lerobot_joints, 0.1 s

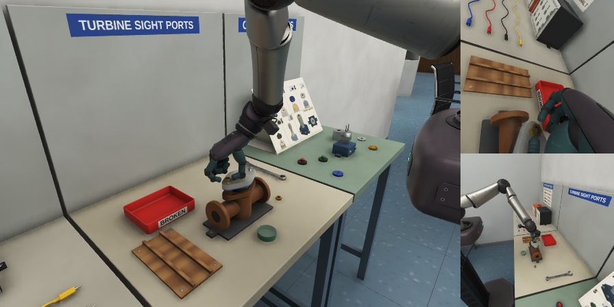R joints -28 73 -48 98 -68 -68 48, 550 40 134, 0 0 -100, 60 80 0, 14, tips 17 26 106, 18 68 108, 6 43 74, -10 41 66, -21 39 60. Torso joints 921. Base. Camera 121 543 505, 58 -71 -40, -78 -63 -1
{"j1.pos": -28.0, "j2.pos": 73.1, "j3.pos": -48.0, "j4.pos": 98.4, "j5.pos": -67.9, "j6.pos": -67.8, "j7.pos": 48.1, "grip.pos": 15, "thumb_x.pos": 17.5, "thumb_y.pos": 26.1, "thumb_z.pos": 106.3, "index_x.pos": 17.6, "index_y.pos": 67.6, "index_z.pos": 107.7, "middle_x.pos": 6.2, "middle_y.pos": 43.1, "middle_z.pos": 73.7, "ring_x.pos": -10.1, "ring_y.pos": 40.6, "ring_z.pos": 65.9, "little_x.pos": -21.2, "little_y.pos": 38.8, "little_z.pos": 59.7, "t1.pos": 921.3, "forward.pos": 0.0, "left.pos": 0.0, "turn_left.pos": 0.0}

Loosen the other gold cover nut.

{"j1.pos": -35.5, "j2.pos": 68.9, "j3.pos": -44.3, "j4.pos": 108.9, "j5.pos": -46.9, "j6.pos": -46.8, "j7.pos": 62.6, "grip.pos": 15, "thumb_x.pos": 17.4, "thumb_y.pos": 26.1, "thumb_z.pos": 106.3, "index_x.pos": 17.2, "index_y.pos": 68.4, "index_z.pos": 107.7, "middle_x.pos": 6.2, "middle_y.pos": 43.5, "middle_z.pos": 73.5, "ring_x.pos": -10.1, "ring_y.pos": 40.7, "ring_z.pos": 65.4, "little_x.pos": -21.6, "little_y.pos": 38.6, "little_z.pos": 59.7, "t1.pos": 922.9, "forward.pos": 0.1, "left.pos": 0.0, "turn_left.pos": 0.0}
